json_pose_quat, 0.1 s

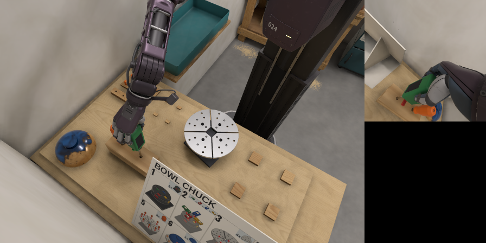R 673 -49 261, 1 -6 -100, 97 26 -1, 36, tips 13 14 105, 18 63 106, 3 63 105, -10 63 102, -23 59 92. Base. Camera 782 266 854, -35 -38 -86, -75 66 2
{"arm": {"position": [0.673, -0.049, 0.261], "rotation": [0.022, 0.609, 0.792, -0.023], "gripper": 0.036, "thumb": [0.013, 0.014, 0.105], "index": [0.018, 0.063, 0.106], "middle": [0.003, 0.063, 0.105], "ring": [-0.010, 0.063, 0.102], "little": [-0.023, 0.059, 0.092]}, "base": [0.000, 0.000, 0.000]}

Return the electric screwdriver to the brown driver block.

{"arm": {"position": [0.673, -0.051, 0.258], "rotation": [0.023, 0.609, 0.792, -0.023], "gripper": 0.021, "thumb": [0.012, 0.047, 0.094], "index": [0.017, 0.045, 0.102], "middle": [0.003, 0.052, 0.102], "ring": [-0.010, 0.056, 0.100]}}
